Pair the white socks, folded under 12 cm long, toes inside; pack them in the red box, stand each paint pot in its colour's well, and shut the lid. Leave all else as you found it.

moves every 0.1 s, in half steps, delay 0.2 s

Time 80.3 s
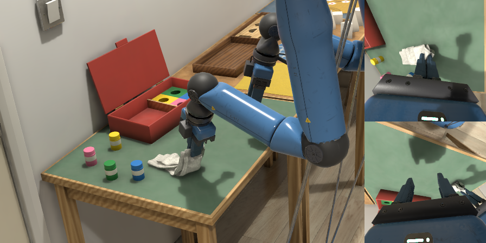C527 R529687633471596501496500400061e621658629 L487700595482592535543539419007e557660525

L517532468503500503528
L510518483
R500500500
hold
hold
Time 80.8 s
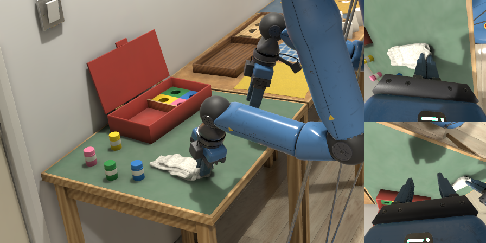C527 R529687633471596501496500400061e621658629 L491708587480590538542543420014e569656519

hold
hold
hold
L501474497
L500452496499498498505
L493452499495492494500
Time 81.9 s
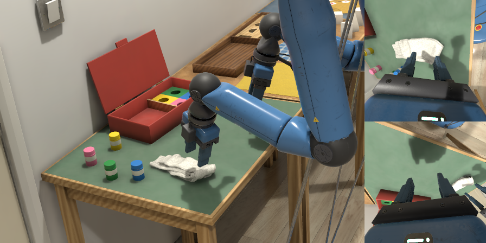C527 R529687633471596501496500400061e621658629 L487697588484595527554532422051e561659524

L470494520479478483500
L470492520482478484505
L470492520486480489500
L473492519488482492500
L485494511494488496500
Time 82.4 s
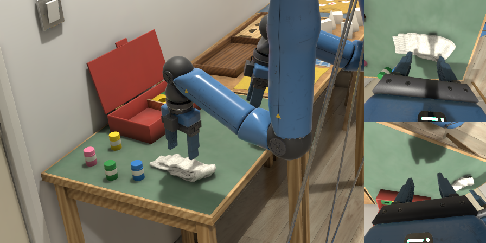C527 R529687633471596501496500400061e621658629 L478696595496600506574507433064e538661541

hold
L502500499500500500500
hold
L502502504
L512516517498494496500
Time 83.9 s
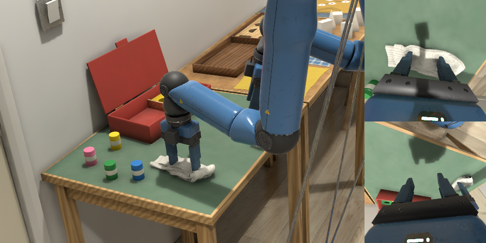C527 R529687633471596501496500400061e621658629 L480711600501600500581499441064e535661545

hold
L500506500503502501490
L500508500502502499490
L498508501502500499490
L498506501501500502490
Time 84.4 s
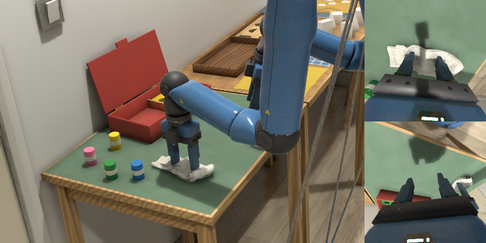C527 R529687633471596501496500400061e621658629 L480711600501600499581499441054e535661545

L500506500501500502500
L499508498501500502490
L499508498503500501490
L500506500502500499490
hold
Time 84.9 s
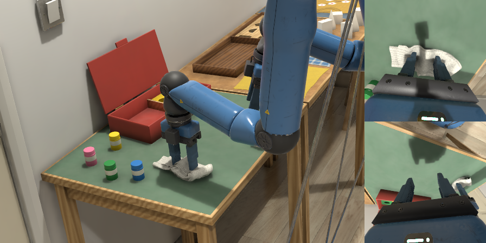C527 R529687633471596501496500400061e621658629 L480711600501600499581499441045e535661545

L498508501501500502490
L497508499501500502490
L497508499501500502490
L498508501501500502490
hold
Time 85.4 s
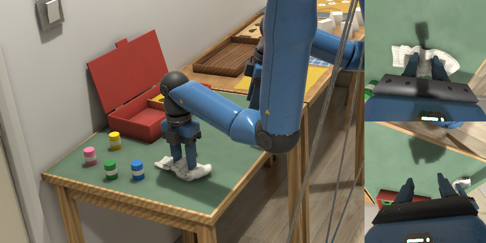C527 R529687633471596501496500400061e621658629 L480711600501600499581499441036e535661545

L497508499502500499490
L497508499502500499490
L498508501501500502490
L500508500501500502490
L500508500500500500490
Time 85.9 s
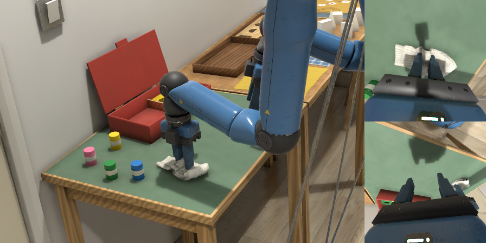C527 R529687633471596501496500400061e621658629 L480711600501600500581499441020e535661545

L498508501502500499490
hold
L500508500500500500493
L500508500500500500493
L500508500500500500494
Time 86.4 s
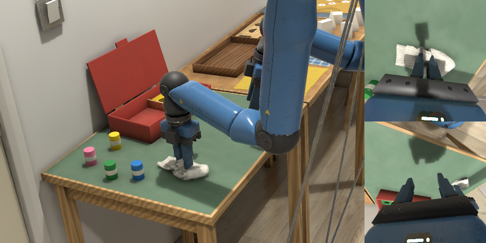C527 R529687633471596501496500400061e621658629 L480710600501600499581499441012e535661545

L499508498500500500494
L500508500503500501494
hold
hold
hold
hold
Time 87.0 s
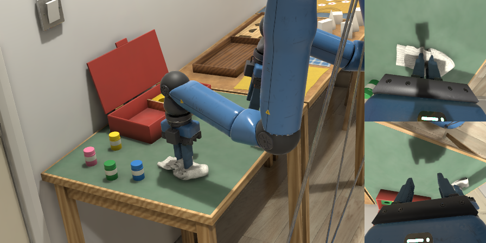C527 R529687633471596501496500400061e621658629 L480710600500600500581500441012e536661544

hold
L498484501503500503500
L497456499506500508500
L499432498508500514500
L500414500512500517500
L500408500512500517500
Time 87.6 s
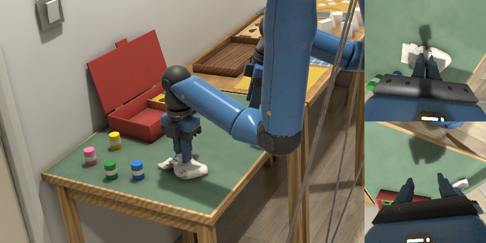C527 R529687633471596501496500400061e621659629 L479704600496600503581505441011e537661543

L502412499512500517500
L500428500510500513500
L498450501506502508500
L498472501502502505500
hold
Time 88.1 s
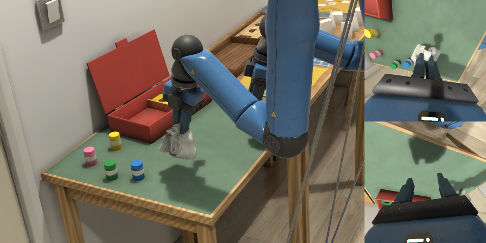C527 R529687633471596501496500400061e621658629 L480682600482597514579523443011e539662541

hold
hold
hold
hold
hold
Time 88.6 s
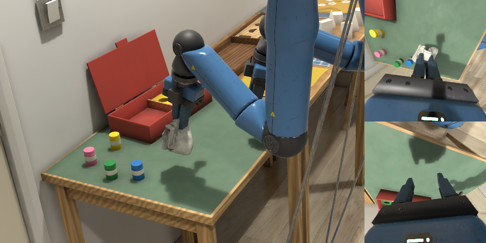C527 R529687633471596501496500400061e621658629 L480680600481597514578524442011e539662541

hold
hold
hold
hold
hold
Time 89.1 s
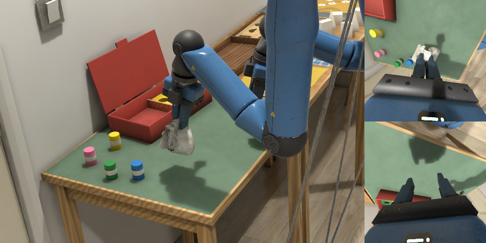C527 R529687633471596501496500400061e621658629 L479680600481597514578524442011e539662541

L488498527502500504500
L477498556504500505500
L470498579504500505500
L465496593505500506500
L460496597506500508500
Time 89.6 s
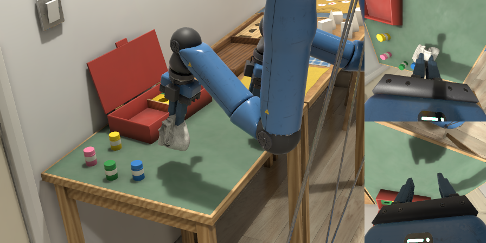C527 R529687633471596501496500400061e621658629 L476680609479596516578526443011e536661545

L460496597506500508500
L463494598508502507500
L463494598508502507500
L460496597506500508500
L460496597506500508500
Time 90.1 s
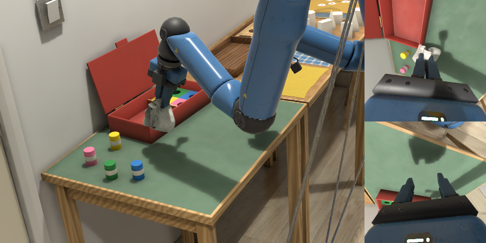C527 R529687633471596501496500400061e621658629 L466679636473594520576534444011e525656562

L463496598508500507500
L463494593508502507500
L468494576505502506500
L478496554504500505500
L489498529
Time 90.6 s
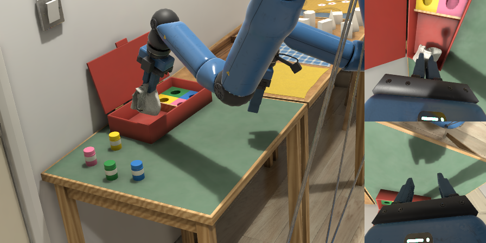C527 R529687633471596501496500400061e621658629 L456678662467591525573541445011e516647580

hold
hold
hold
hold
hold
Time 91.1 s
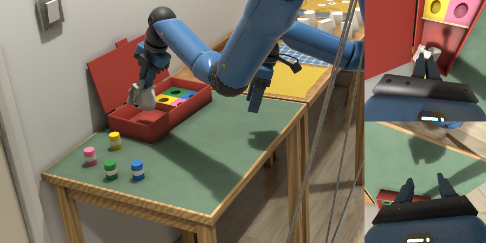C527 R529687633471596501496500400061e621658629 L453678667466590526573543446011e514643585

L479514516506500508500
L457532532513500518500
L444544541518500525500
L442550541520500526500
L465558524516500521500
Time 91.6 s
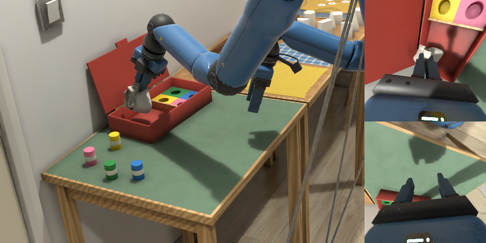C527 R529687633471596501496500400061e621658629 L447682672459586531569552449011e513642586

L495562504511500515500
L525552482
L543534468
L546526466
L541528469
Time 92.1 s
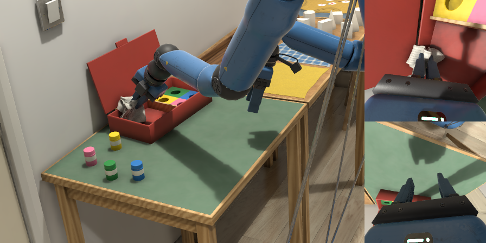C527 R529687633471596501496500400061e621658629 L446698673448576539561565455011e517646581

L531530475
L523528483500500500531
L514516492
hold
hold
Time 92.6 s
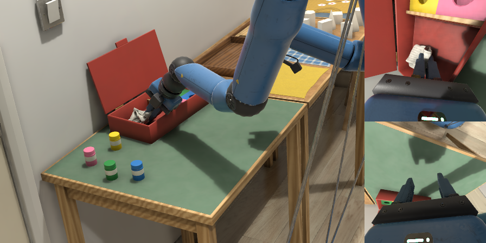C527 R529687633471596501496500400061e621658629 L454704667448576539561565455011e522651574

hold
hold
hold
hold
hold
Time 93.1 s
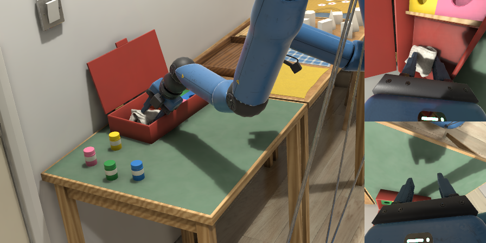C527 R529687633471596501496500400061e621658629 L454704667448576539561565455041e523651574

L500500500
L496498502
L495496502
L495494502501500502500
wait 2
L501498502
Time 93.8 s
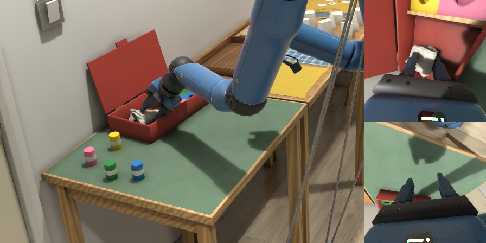C527 R529687633471596501496500400061e621658629 L453704667448576539561566455042e522651575

hold
L500498500
hold
L498494501
L495468504
L493442503
L496434491497504499500
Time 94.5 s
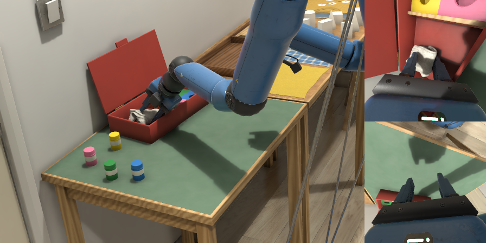C527 R529687633471596501496500400061e621658629 L453703668447575539561566455042e522651575

L500440476494510501503
L511464456488520503500
L519488439482528504500
L525498428480530505500
L527500424480530505500
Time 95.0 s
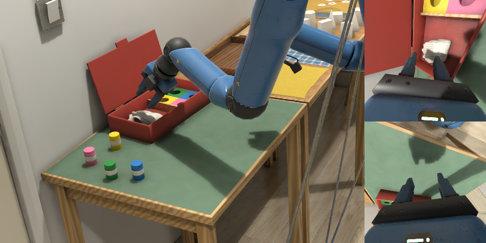C527 R529687633471596501496500400061e621658629 L453688663450577540556564447045e523653571

L527502422479530503500
L527500422479530503503
L526500421481530502500
L528502420481530502500
L528502420480530505500
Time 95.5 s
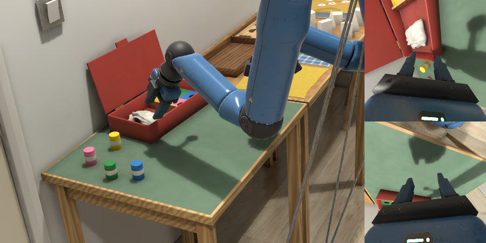C527 R529687633471596501496500400061e621658629 L461688640460583538532552421048e531659554

L528502420480530505500
L528502422479530503500
R495500498 L526502421479530503504
R471502489 L526500421479530503500
R442502478501498502500 L526500421479530503505
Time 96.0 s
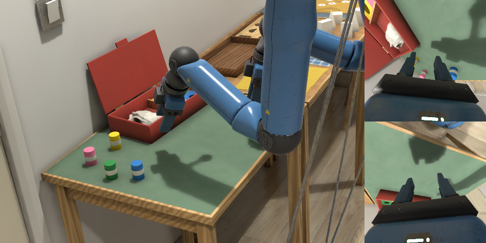C527 R529687633471596501496500400061e621658629 L467688620466588534508539408048e537661543

R421504470499498503500 L526502421479532503500
R407504465499498503500 L525502419479530503504
R404504462500496504500 L525502419479530503500
R405502464500496504497 L525500419480530505500
R405502464 L527500418480530505500
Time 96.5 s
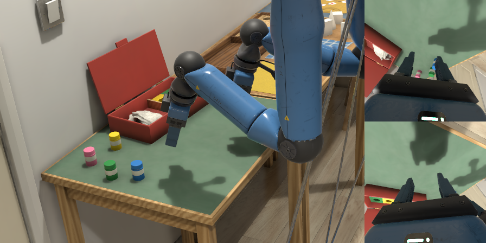C527 R512688627469595501497500400061e605661631 L474688598472592526479521404054e547661534

R404502462499498503497 L527500422479528503500
R402504463500496504497 L523500433481526502500
R402504463 L516500447486520502503
R405504464500498504500 L508500470492510501500
R405502464500498504500
